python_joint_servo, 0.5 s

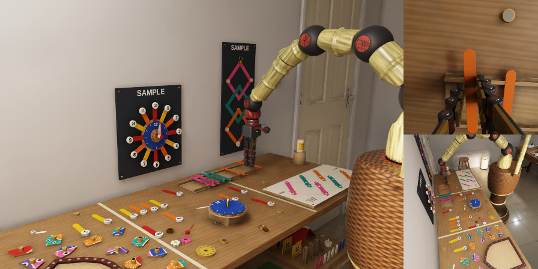R joints 5 49 25 61 0 44 -16, 755 -62 58, 1 -1 -100, -20 98 -1, 18. Torso joints 263. Base. Camera -344 1097 527, 77 -60 -21, -62 -79 1
arm.servo_j([0.086, 0.855, 0.440, 1.056, -0.005, 0.776, -0.286])
arm.gripper.move(0.018)
torso.move(0.263)
base.move(0.000, 0.000, 0.000)

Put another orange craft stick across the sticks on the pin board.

arm.servo_j([0.280, 0.689, 0.543, 1.252, 0.000, 0.645, -0.774])
arm.gripper.move(0.016)
